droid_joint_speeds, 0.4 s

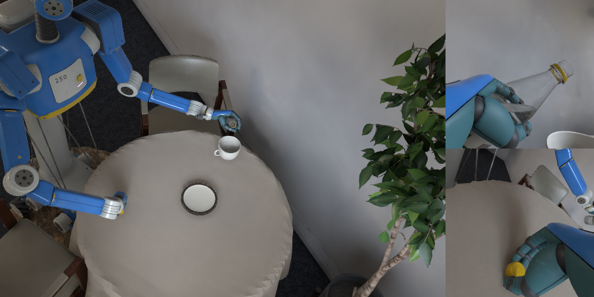R joints 47 43 -76 75 111 -55 -92, 480 -126 736, 0 1 -100, -37 93 1, 23, tips 15 27 124, 22 63 125, 4 66 125. L joints 8 13 27 66 -24 9 80, 635 505 822, 89 -12 -45, -35 -80 -49, 2, tips 16 -37 120, 22 -58 121, 4 -49 113. Torso joints 657. Base. Camera 1209 -778 2402, -27 56 -78, 81 58 13

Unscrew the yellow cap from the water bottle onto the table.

[0.00, 0.00, 0.00, -0.01, 0.00, 0.00, 0.00, 0.92, 0.000, 0.000, 0.000, 0.000, 0.000, 0.000, 0.000, 0.000, 0.000, 0.02, -0.01, 0.03, -0.02, -0.01, 0.02, -0.03, 1.00, 0.000, 0.000, 0.000, 0.000, 0.000, 0.000, 0.000, 0.000, 0.000, 0.000, 0.000, 0.000, 0.000]
